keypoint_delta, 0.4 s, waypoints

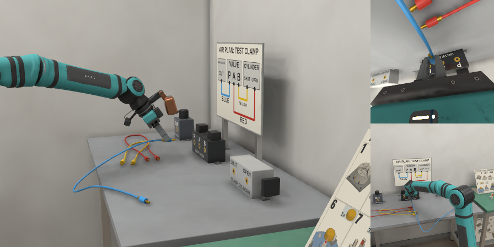R -80 371 1623, 56 82 7, -12 1 99, 15. Camera 461, 0 19 98, 100 2 0

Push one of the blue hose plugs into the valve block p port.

R526526568495501536493501506
